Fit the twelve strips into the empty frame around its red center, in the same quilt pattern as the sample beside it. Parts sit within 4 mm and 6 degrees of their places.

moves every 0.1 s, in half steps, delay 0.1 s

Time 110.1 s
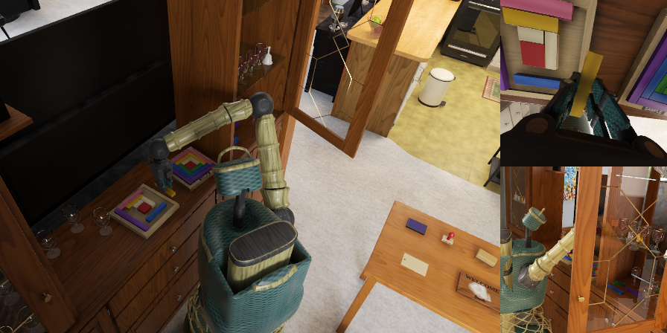C544 R425822539501600500561499580023e532736590

R421524482499484502500e421524489
R449532488499490502500e445522497
R476536495
R491524498500498503500
R497508500
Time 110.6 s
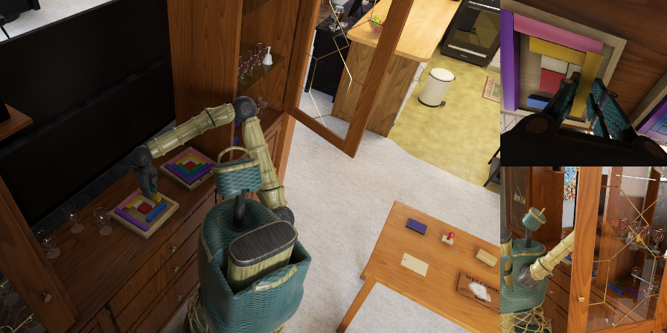C544 R410830536500600500552500585023e514741588

R498502499500500500500
R500500500
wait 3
R500500500
hold
hold
R506508499
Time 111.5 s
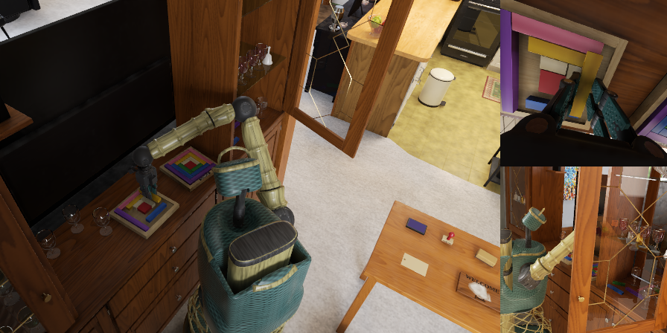C544 R410830536500600500552500586023e513741588

R510516500500498500500
R507516500
R500514500
R497512498
R497512498498500499510
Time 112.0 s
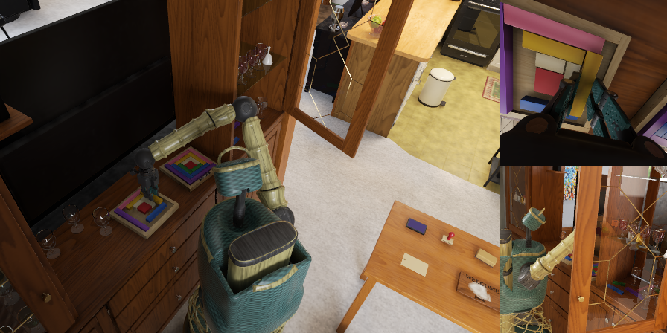C544 R412833536499600501551500586023e514741589

R496510499498500499509
hold
hold
R500496500
R503478502e509498502
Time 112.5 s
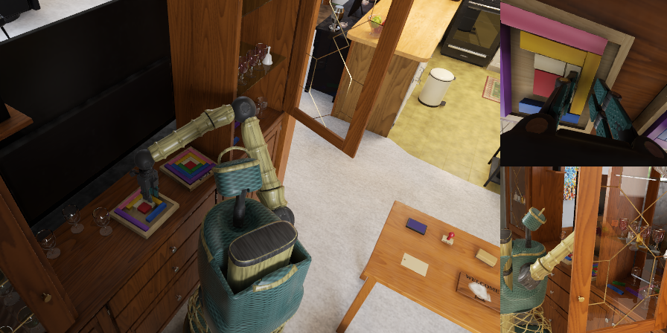C544 R411835536500600500551500586032e513742589

R512458504500502500510e524492505
R537456517499508502500e554486515
R565466530495512504500e584486524
R585476543494514505500e607494534
R593484549494516505500e616502538
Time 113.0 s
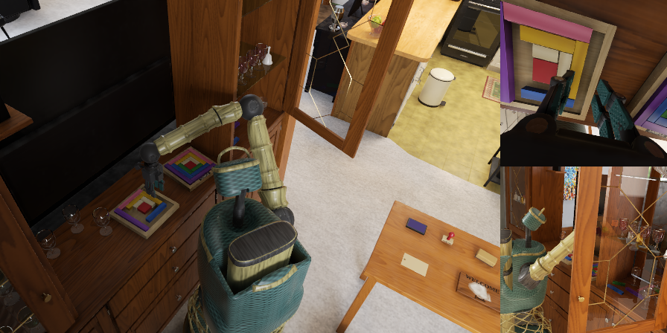C544 R419826539498600498556502583042e524740592

R595492550493518502500e619508538
R595494550492518501500e621514534
R595498553492518501500e622522533
R595500557493518502500e623528528
R592500557492518501500e622532523
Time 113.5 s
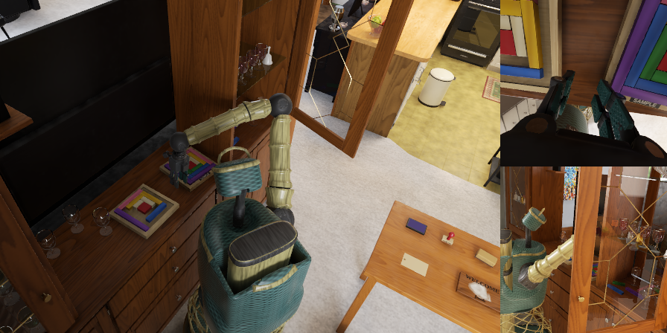C544 R445824553493599492568511572042e558743602

R589500558492518501500e621536517
R591502559493520500500e621542512
R592502560494522498500e620546506
R592504557496522499500e618546498
R594504554498522499500e616548491
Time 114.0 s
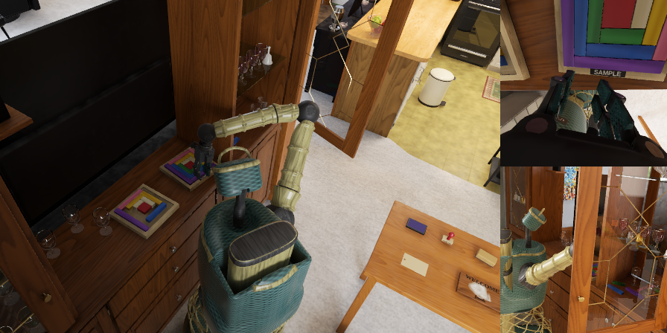C544 R470824569489598486580517557042e592754606

R597504551500524497500e613552484
R597506551498524496500e611556480
R595508553500526497500e607560476
R593510556501526496500e601566477
R587510564501528496500e588570478
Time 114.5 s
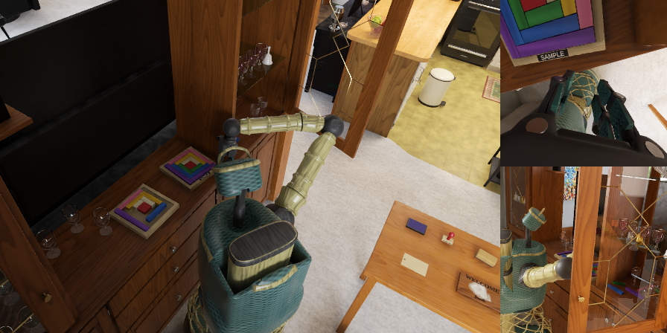C544 R497826584486598487591518538042e624770602

R578514572501530496500e578568478
R568518582501530496500e559564484
R555518590499530494500
R538520600499530494500
R522520605500530493500
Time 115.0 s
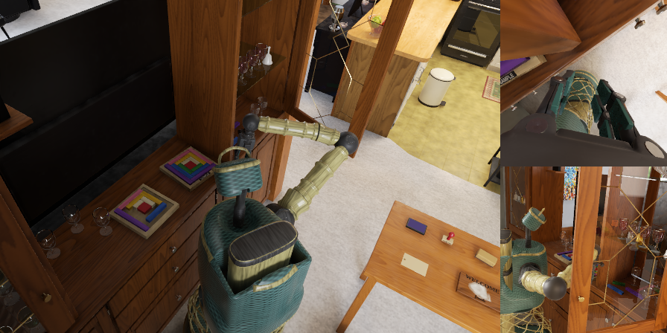C544 R517831604485598489598516511042e644788597

R506516606502532491500
R488512605503536490500e463476523
R470506595504536488500e444460529
R456500584504536488500e429444530
R443492567507536488500e420436528
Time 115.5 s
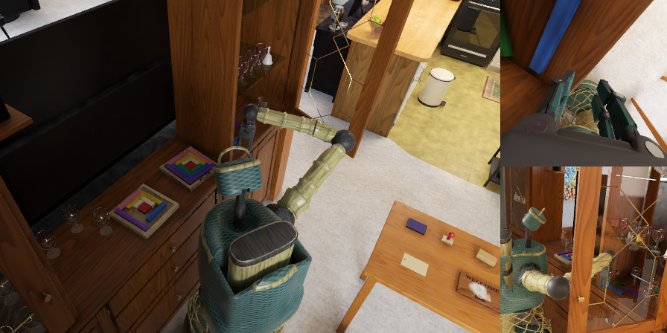C544 R518835632490599492598509480042e638786601

R436486557509536487500e411434527
R440484545508530489500e416440520
R449486532507524490500e431454514
R470492518506514495500
R486496505
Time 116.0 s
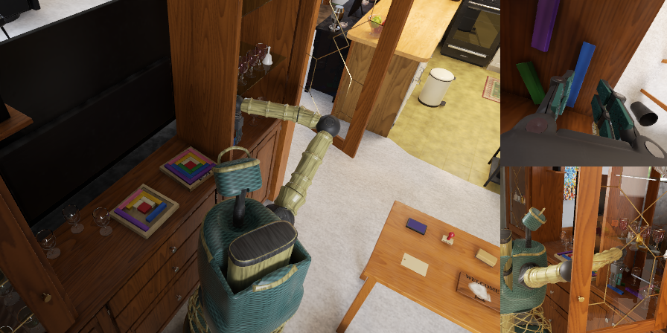C544 R503832646499600498588500453042e617770607

hold
R498500499
hold
R500500500
R500508500
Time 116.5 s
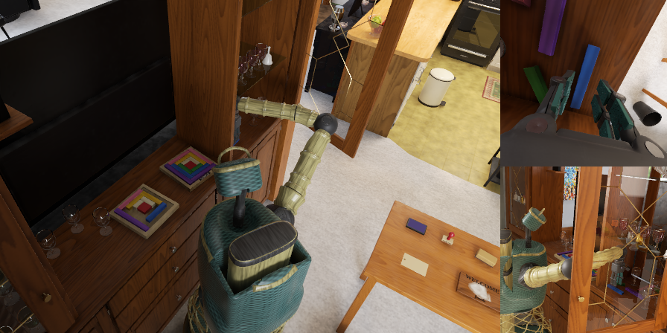C544 R502832647500600500587500451042e615769607

R498524499
R498536499
R498536499
R498530499
R498520499e502512507
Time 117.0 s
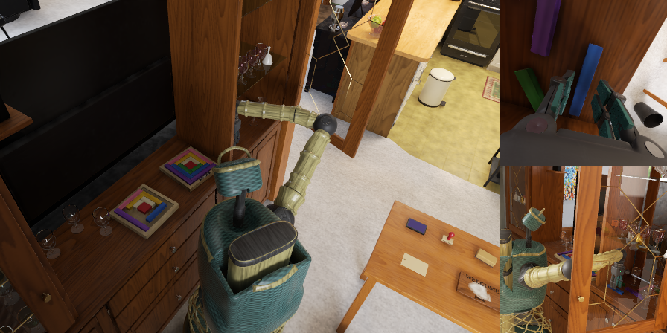C544 R502839647500600500587500451042e615771608

R498512499
hold
hold
R498498499500500500475
hold
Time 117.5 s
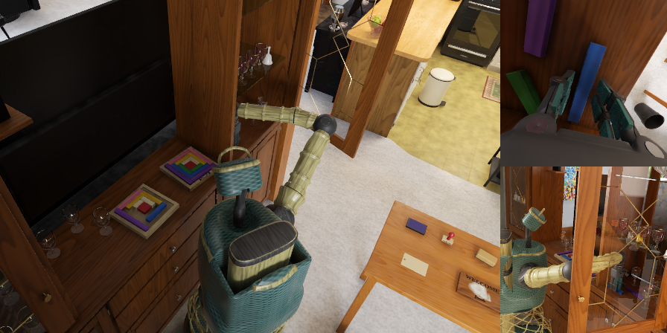C544 R502842647500600500587500451042e615772609

R500500500
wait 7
R498500499
hold
hold
R498476499500502500500
R502454497500500500500
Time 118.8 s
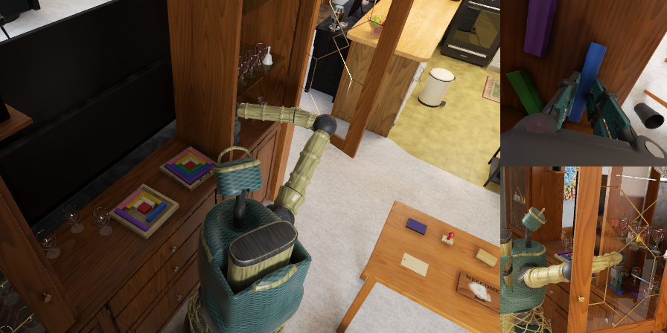C544 R501842647500600500587500451023e615772609

R521452488499494502500
R544464480498488503500e553520482
R567480462495480506500e579544476
R576492444495474506500e592554469
R565494421496472505500e584552467
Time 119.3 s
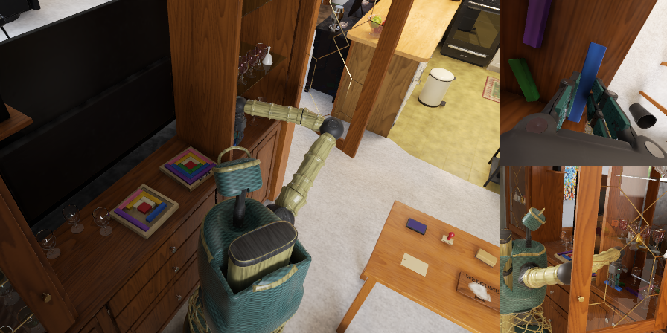C544 R510832642497600498591502459023e626775604

R543492405495474504500e564540470
R520490395496478502500e542522476
R504488394497480500500e522504484
R485486392498480499500e502484491
R470488396498480499500
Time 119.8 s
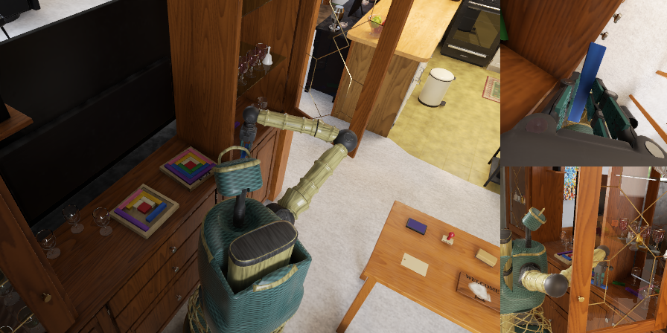C544 R521830617493600496598506481023e641784597

R456488401498480499500
R447488404498480499500
R436490411498480499500e437438511
R427494417500478500500e425436514
R420496424500476500500e411432514
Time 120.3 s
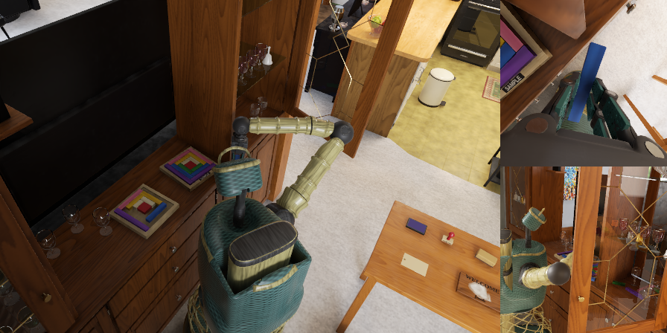C544 R509827590496600495600504500023e631770597

R416496426500476500500e402432512
R412498431500476500500e395434512
R410500437500476500500e388440510
R407500437499476502500e385448508
R406500436500476500500e380454504
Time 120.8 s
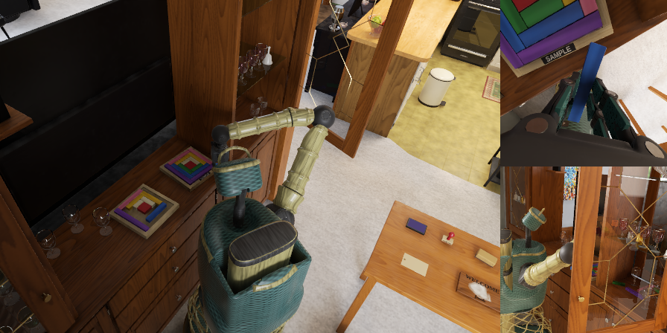C544 R486826571498600496597503522023e603751600

R407500437500476500500e380458498
R409502435500476500500e381464497
R409500435502476501500e383470494
R407500434500476503500e382476488
R407500434500476503500e385482485
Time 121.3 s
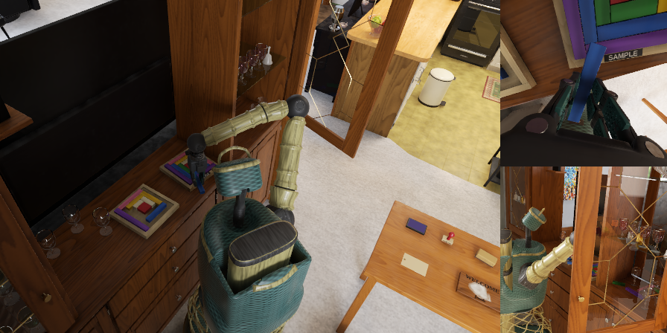C544 R462825554499600497590502544023e570740599

R409498435502478501500e386486483
R410498434500478500500e387490479
R410498434500476500500e390494474
R410496434502476501500e392498471
R410496434500476503500e394502469
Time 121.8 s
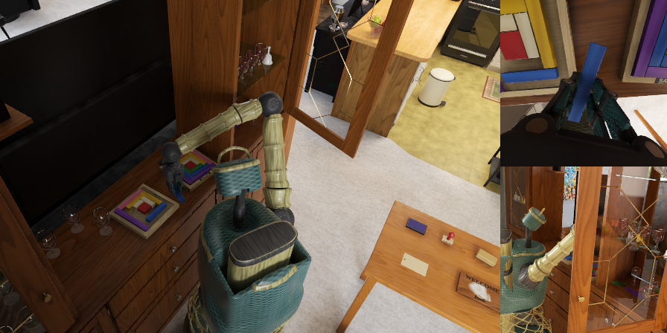C544 R437825537500600498578501562023e539736593

R408496433500478503500e396506466
R408496433502478501500e397510461
R410498434500476500500e398514457
R411502435500476500500e402516458
R421510442502480501500e412518461
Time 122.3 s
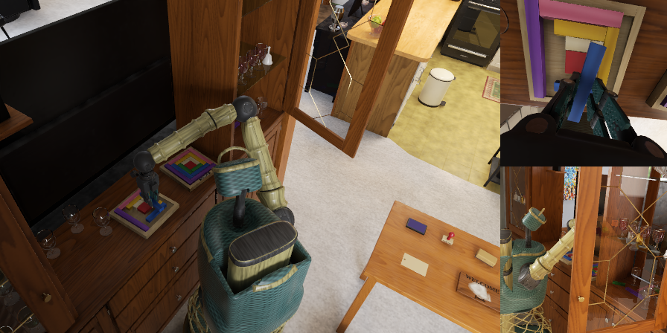C544 R413823519501600499563500578023e511738583

R432518450500484503500e426520466
R456528468499490502500e448520479
R479532485500494500500e469516492
R492522494
hold
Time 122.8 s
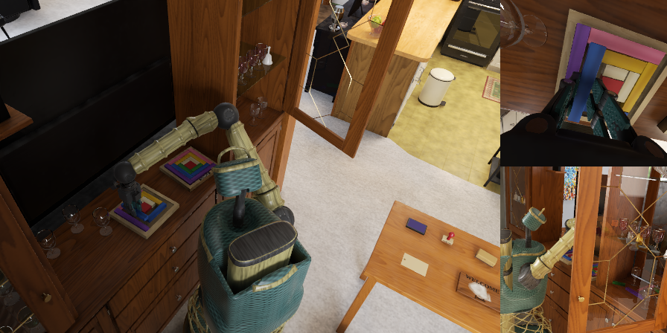C544 R398828509501600500552500585023e494743575

R500502500
hold
R500500500
hold
hold
R501500498
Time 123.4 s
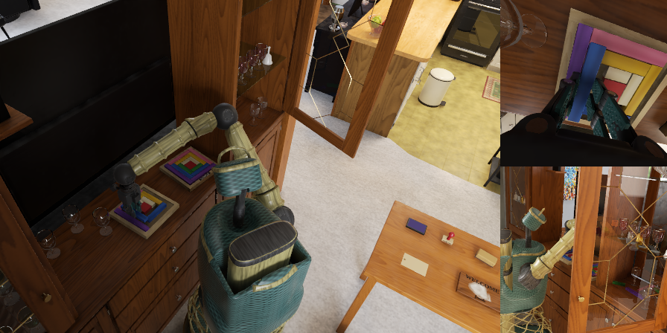C544 R398830508500600500552500585023e493743575

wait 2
R500498500
hold
R501504498
R504514498
R503520500500498500500
R500516500
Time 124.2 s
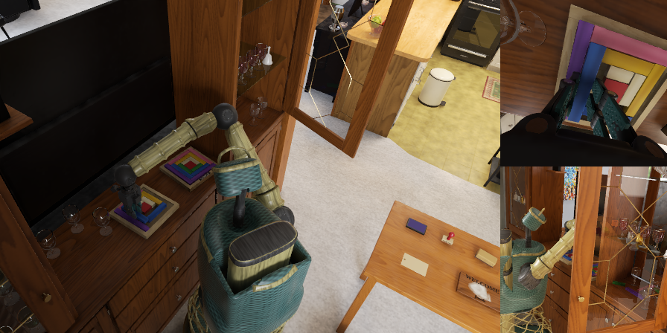C544 R399832508500600500552500586023e493743575

R498512499
R498510499
R500508500500500500510
R500504500500500500509
R500500500
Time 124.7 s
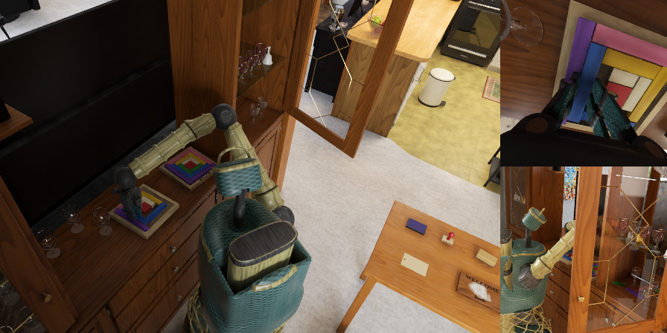C544 R398834508500600500551500586026e492744575

hold
R502488501
R504466501e514494505
R522452507500496500510e531490515
R549448518500490500500e554484527
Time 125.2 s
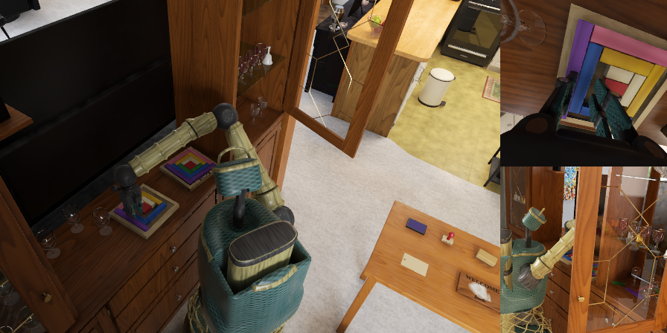C544 R399830508500600500551500586032e493743575

R573452529500486500500e572482540
R587458534500486500500e583488549
R592468537500484500500e588494552
R592474543500484500500e591500552
R595478547500484497500e591506552
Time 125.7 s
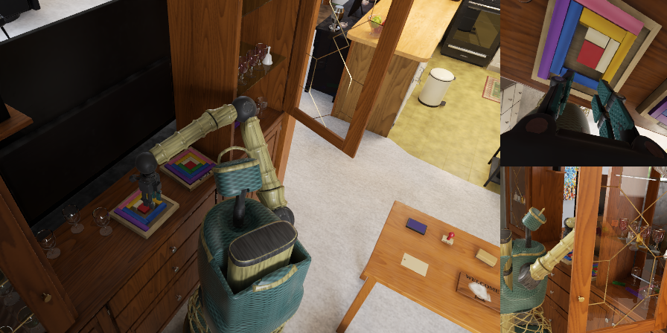C544 R421819517499600500539500592042e513740586

R593484549500484497500e591512552
R592490550501486498500e594518551
R593494553501486498500e598522549
R592498557500486497500e599528548
R589502561500486497500e600534546
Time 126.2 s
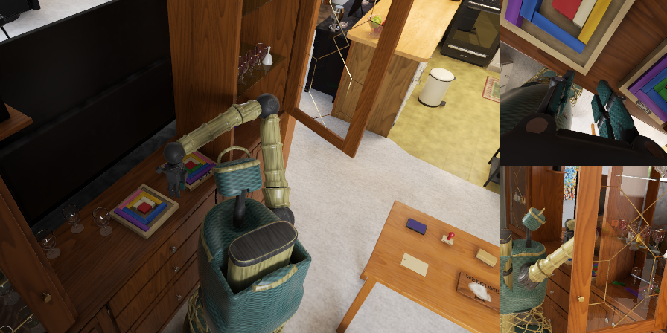C544 R447815531499600500525500597042e540743601

R587506561500488497500e601540542
R585508563501488498500e602544537
R584510564501488498500e604548534
R583512566500488497500e605552530
R580516566500490497500e605556525
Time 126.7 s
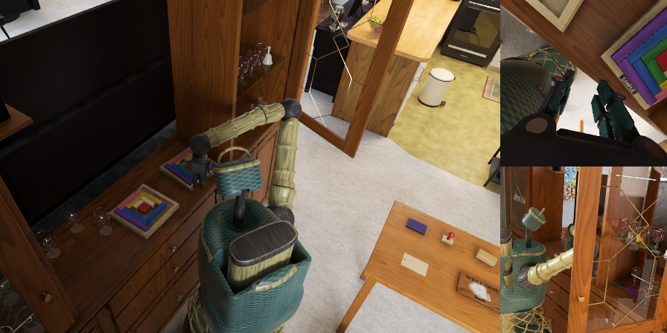C544 R470818548499600500514501599042e569755612

R578516570501490498500e606560521
R578518570501490498500e605564515
R577518571501488498500e603566509
R574518574501488498500e600568502
R573520576501490498500e600572496
